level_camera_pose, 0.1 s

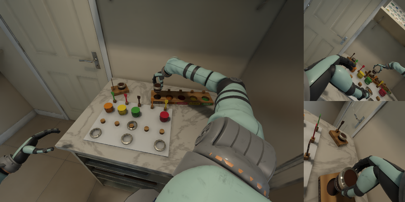R 53 462 654, 0 100 -1, -60 0 80, 51, tips 12 5 105, 18 69 105, 3 68 105. L -367 442 245, 95 3 30, 30 0 -95, 68, tips 12 1 104, 18 -79 106, 3 -80 106. Base. Head -48 41. Camera 590, 2 68 73, 100 -3 0
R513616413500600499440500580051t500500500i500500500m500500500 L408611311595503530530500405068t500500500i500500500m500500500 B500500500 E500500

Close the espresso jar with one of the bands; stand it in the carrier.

R514623414500600500443500582036t502524497i499484498m501493499 Li500499500
